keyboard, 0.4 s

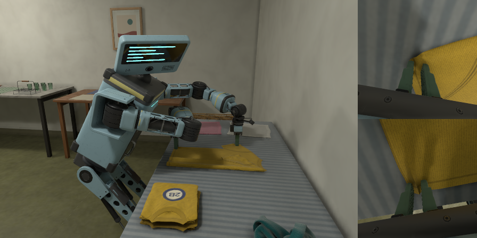R -21 594 1406, 1 100 -1, -15 0 -99, 15. L 349 594 1446, 1 100 0, -16 0 -99, 15. Base. Camera 1388, 0 29 96, 100 1 0

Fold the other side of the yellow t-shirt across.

R> a1 s4 x7 L> a1 s4 x8
